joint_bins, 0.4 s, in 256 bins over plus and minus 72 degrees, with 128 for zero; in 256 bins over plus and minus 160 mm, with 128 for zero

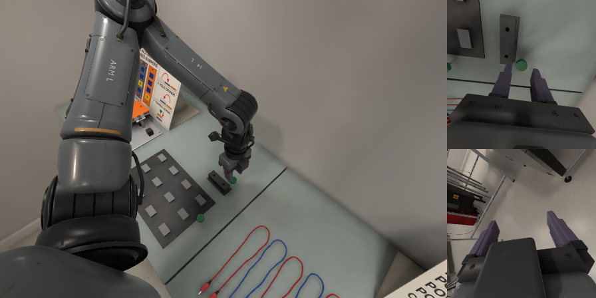R joints -55 56 -92 135 -72 -93 13, -416 -257 949, -78 -20 -59, 15 86 -49, 94. L joints -26 122 1 130 -51 6 71, 333 404 867, 0 1 -100, 93 36 0, 37. Torso joints 335. Base. Head 72 52. Camera 184 72 1462, 20 59 -78, 95 -32 0

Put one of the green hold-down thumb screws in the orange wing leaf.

128 128 128 128 128 128 128 255 116 128 131 125 133 123 119 100 128 128 128 128 128 128
